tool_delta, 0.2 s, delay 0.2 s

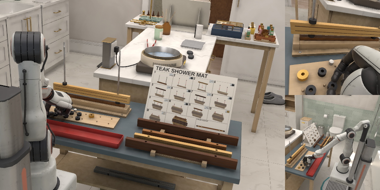R -374 846 1571, -22 94 26, 76 0 64, 6, tips 25 46 154, 26 84 156, 9 62 97, -14 57 87, -30 56 78. Base. Camera 856, 3 41 91, 100 -7 0

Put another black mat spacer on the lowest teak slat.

R504501489500500500494t501505498i501496498m500500493r500501495l500502495 B500500500
